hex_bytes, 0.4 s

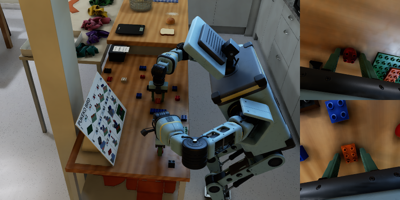R 65 1148 1449, 0 100 1, 100 0 -9, 48. L 68 1147 1038, 0 100 0, 8 0 100, 46. Base. Camera 1164, 1 62 78, 100 -1 0

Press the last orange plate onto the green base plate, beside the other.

803800804800800800FFF800800800800800800FFD800800800
